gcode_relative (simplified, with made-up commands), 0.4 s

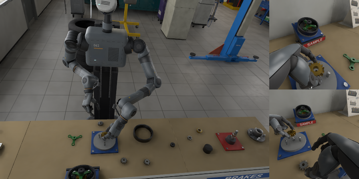R 368 -64 100, 28 53 -80, 82 -56 -8, 35, tips 17 11 124, 27 82 125, 6 44 75, -13 40 67. L 552 14 83, -19 -53 -83, -97 24 7, 25, tips 16 -17 123, 26 -72 125, 6 -45 63, -14 -43 56. Base. Camera 1276 1 1034, -77 16 -62, 10 99 13

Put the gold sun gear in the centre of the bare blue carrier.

T1 G91 G1 X0.0 Y0.0 Z0.0 A0.0 B0.0 C0.0 S35.1
T2 G91 G1 X-0.2 Y-0.1 Z-9.9 A0.0 B0.0 C0.0 S10.6
